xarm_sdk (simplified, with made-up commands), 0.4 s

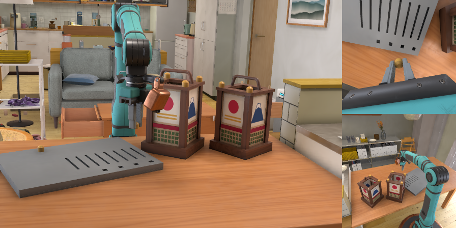R 637 -184 166, 1 0 -100, -51 86 -1, 21. Camera 1846 -696 519, -86 45 -24, 46 89 3
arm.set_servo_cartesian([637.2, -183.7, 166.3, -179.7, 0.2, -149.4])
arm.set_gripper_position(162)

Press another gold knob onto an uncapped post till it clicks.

arm.set_servo_cartesian([637.1, -74.1, 219.2, -179.7, 0.2, -148.9])
arm.set_gripper_position(0)
